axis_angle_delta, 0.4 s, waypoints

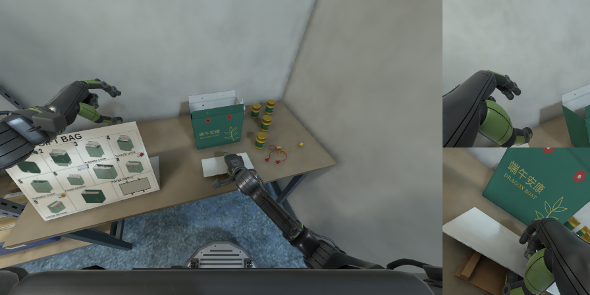R 477 -28 793, 31 12 -94, 92 20 33, 31, tips 16 16 107, 16 79 107, 6 44 74, -10 40 66, -21 39 60. L 449 294 1153, 64 -33 -70, -77 -17 -62, 58, tips 15 -10 124, 24 -83 126, 6 -83 125, -10 -41 66, -22 -39 59. Base. Head 0 50. Camera 98 2 1392, 64 0 -77, 0 -100 0

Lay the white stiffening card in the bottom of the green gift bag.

right position: 3.9 0.8 7.0; rotation: 0.20 -0.98 -0.02 17.3; gripper: 3.0; thumb: -0.1 0.0 0.0; index: 0.0 0.0 0.0; middle: 0.0 0.0 0.0; ring: -0.1 0.0 0.0; little: 0.0 0.0 0.0
left position: 0.0 0.0 0.0; thumb: 0.0 0.0 0.1; index: 0.0 0.1 -0.1; middle: 0.0 0.1 0.0; ring: 0.0 0.0 -0.1; little: 0.0 0.0 0.0
base: 0.0 0.0 0.0
head: 0.1 0.0
